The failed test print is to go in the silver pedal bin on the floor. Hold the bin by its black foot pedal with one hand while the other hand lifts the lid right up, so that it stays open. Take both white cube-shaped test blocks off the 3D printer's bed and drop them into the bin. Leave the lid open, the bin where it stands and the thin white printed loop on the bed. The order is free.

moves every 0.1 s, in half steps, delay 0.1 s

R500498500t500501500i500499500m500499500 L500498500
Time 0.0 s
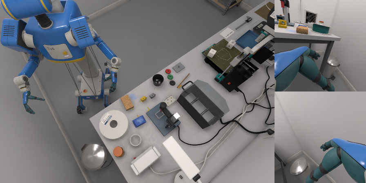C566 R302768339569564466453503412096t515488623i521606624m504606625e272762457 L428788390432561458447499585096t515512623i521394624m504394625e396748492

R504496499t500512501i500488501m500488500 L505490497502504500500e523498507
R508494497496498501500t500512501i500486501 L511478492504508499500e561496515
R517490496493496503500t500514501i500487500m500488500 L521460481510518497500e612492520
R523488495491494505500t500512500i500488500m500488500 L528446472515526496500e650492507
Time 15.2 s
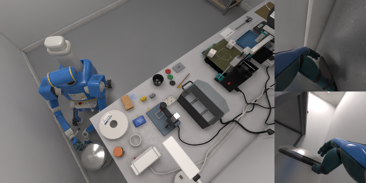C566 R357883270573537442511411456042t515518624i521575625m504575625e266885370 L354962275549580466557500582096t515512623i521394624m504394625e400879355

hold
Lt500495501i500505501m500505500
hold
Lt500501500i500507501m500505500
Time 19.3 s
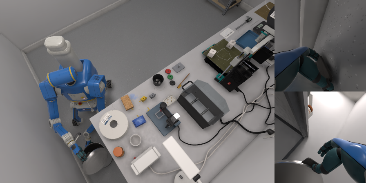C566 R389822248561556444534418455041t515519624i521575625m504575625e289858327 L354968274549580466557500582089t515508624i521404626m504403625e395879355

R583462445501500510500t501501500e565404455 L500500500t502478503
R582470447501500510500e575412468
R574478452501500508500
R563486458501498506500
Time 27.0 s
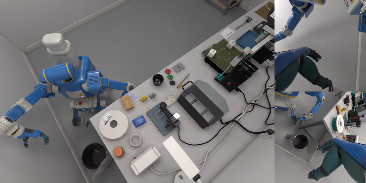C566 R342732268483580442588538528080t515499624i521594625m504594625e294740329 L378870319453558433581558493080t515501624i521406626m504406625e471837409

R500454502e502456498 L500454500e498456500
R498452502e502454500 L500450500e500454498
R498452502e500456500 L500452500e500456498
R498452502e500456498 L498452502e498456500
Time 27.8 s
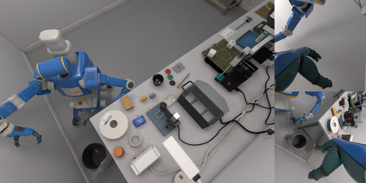C566 R342715268483580442588539528080t515499624i521594625m504594625e294722329 L378853319453558433581558493080t515501624i521406626m504406625e471820409

R498452502e502456498 L500454500e498456500
R498452502e502454498 L498452502e498456500
R498452502e502454500 L500452502e500456500
R498454502e500454500 L500452502e500456500
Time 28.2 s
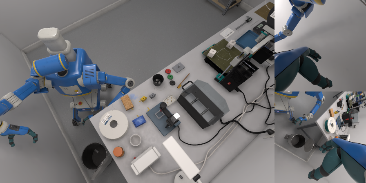C566 R342706268483580443588539528080t515499624i521594625m504594625e294714329 L378844319453558433581558493080t515501624i521406626m504406625e471811409

R498454502e498458498 L500454502e498458498
R498456502e497458495 L498456502e498458500
R498460502e491462493 L498460500e496460499
R497468504e487470492 L498468500e494468501
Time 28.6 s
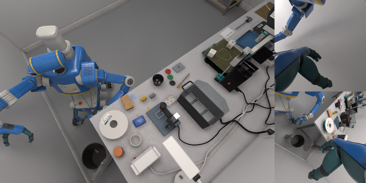C566 R342698268483580442588539528080t515499624i521594625m504594625e294705329 L378836319453558433581558493080t515501624i521406626m504406625e471802409

R497480504e493482495 L498478502e496480501
Le498494500
L500496502
R498496502
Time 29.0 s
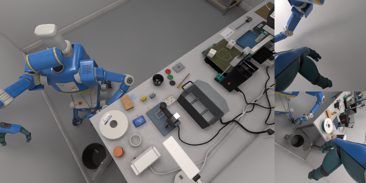C566 R342694268483580442588539528080t515499624i521594625m504594625e292701328 L378832319453558433581558493080t515501624i521406626m504406625e470798409

hold
hold
hold
B499502501
B498506503
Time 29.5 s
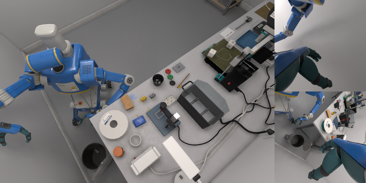C566 R342694268483580442588539528080t515499624i521594625m504594625e292701328 L378832319453558433581558493080t515501624i521406626m504406625e470798409

B496512505
L502498500500502500500 B495517508
B493522511
B491527513
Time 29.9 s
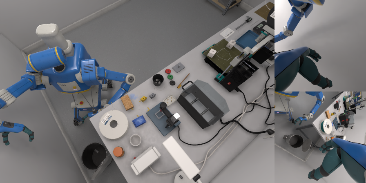C566 R347694269484580442588538529080t515499624i521594625m504594625e298701329 L383832321454558433581558494080t515501624i521406626m504406625e474798413

L502498502 B490532515
B488536517
B487541520
B485545522
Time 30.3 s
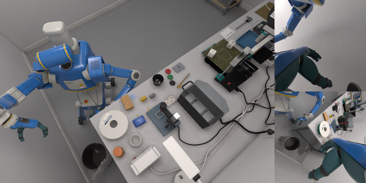C566 R366694274487580442586538533080t515499624i521594625m504594625e314701332 L399832327456558431582558497080t515501624i521406626m504406625e487798423

B484550524
B482553525
B481556527
B479559529
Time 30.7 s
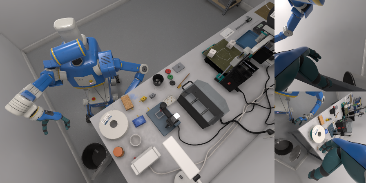C566 R395694284491580441584538539080t515499624i521594625m504594625e339701338 L424832339461558429581558502080t515501624i521406626m504406625e505798440

B478563530
B478566531
B477568533
B476570534
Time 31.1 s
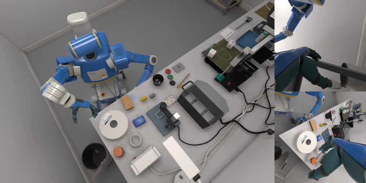C566 R430694299496580440580538546080t515499624i521594625m504594625e370701348 L455832357467558425581558509080t515501624i521406626m504406625e527798464

B475571534
B475573535
B475573536
B474574536
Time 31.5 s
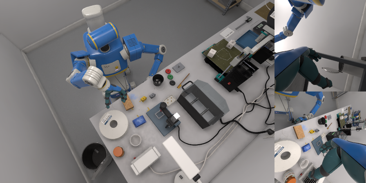C566 R470694320502580440575538554080t515499624i521594625m504594625e405701363 L489832380474558423580558517080t515501624i521406626m504406625e550798494

B473575537
B474575536
B474575536
B475574536
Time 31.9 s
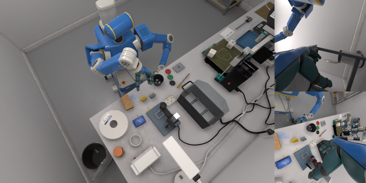C566 R510694347508580441569539561080t515499624i521594625m504594625e440701382 L522832408483558420577558525080t515501624i521406626m504406625e571798528

B475572535
B476571535
B476569533
B477568533
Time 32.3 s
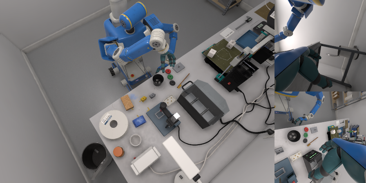C566 R545694376514580442563539568080t515499624i521594625m504594625e472701405 L551832438491558419574558533080t515501624i521406626m504406625e588798562

B478564531
B478563530
B480559528
B481555527
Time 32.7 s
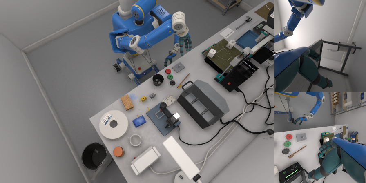C566 R574694406519580443556539573080t515499624i521594625m504594625e499701427 L575832468498558418571558539080t515501624i521406626m504406625e600798595

B483552526
B484548523
B486544521
B487539519
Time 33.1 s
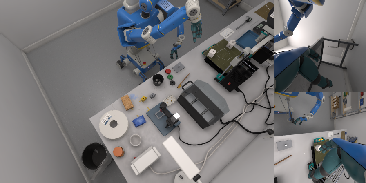C566 R595694431523580445551539577080t515499624i521594625m504594625e519701447 L592832494504558418568558544080t515501624i521406626m504406625e607798622

B488535517
B490531515
B492526512
B493521510
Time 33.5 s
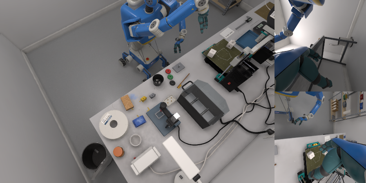C566 R609694450526580446547539579080t515499624i521594625m504594625e532701462 L602832512508558419566558548080t515501624i521406626m504406625e611798641

B495515507
B497510505
hold
hold
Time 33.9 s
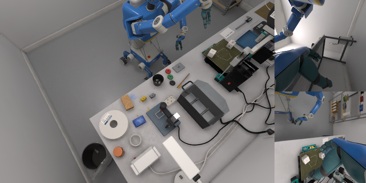C566 R615693459527580446545539580080t515499624i521594625m504594625e537701468 L606832521510558419565558549080t515501624i521406626m504406625e613798649

hold
hold
hold
hold
